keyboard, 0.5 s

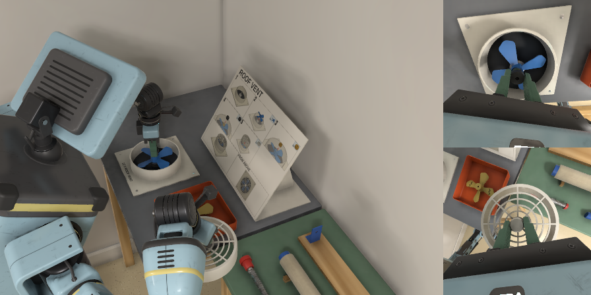R -56 935 755, 21 90 38, 87 1 -49, 27. L -228 1052 1216, -1 100 0, 11 0 -99, 27. Base. Camera 1118, 0 65 76, 100 1 0

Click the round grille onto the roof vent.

R> x11 L> e27 x11
